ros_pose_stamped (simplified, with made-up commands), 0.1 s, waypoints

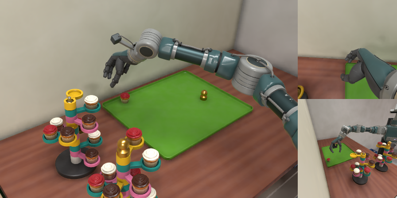R 685 -541 186, 38 23 -90, 51 -86 0, 48, tips 15 15 124, 23 78 125, 7 78 125, -10 40 66, -22 39 59. Base. Camera 402 429 778, 12 -82 -56, -98 -17 4
pose: {position: {x: 0.6848, y: -0.5406, z: 0.1859}, orientation: {x: -0.938, y: -0.260, z: -0.220, w: 0.060}}
gripper: {position: 0.0478}
thumb: {thumb_x: 0.0150, thumb_y: 0.0154, thumb_z: 0.1244}
index: {index_x: 0.0234, index_y: 0.0784, index_z: 0.1254}
middle: {middle_x: 0.0066, middle_y: 0.0780, middle_z: 0.1253}
ring: {ring_x: -0.0098, ring_y: 0.0400, ring_z: 0.0661}
little: {little_x: -0.0216, little_y: 0.0393, little_z: 0.0594}
base: {forward: 0.0000, left: 0.0000, turn_left: 0.000}

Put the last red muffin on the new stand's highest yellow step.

pose: {position: {x: 0.6715, y: -0.6046, z: 0.1368}, orientation: {x: -0.959, y: -0.157, z: -0.231, w: 0.038}}
thumb: {thumb_x: 0.0149, thumb_y: 0.0155, thumb_z: 0.1244}
index: {index_x: 0.0234, index_y: 0.0785, index_z: 0.1254}
middle: {middle_x: 0.0066, middle_y: 0.0777, middle_z: 0.1252}
ring: {ring_x: -0.0099, ring_y: 0.0400, ring_z: 0.0663}
little: {little_x: -0.0215, little_y: 0.0386, little_z: 0.0596}
base: {forward: -0.0003, left: -0.0004, turn_left: 0.000}
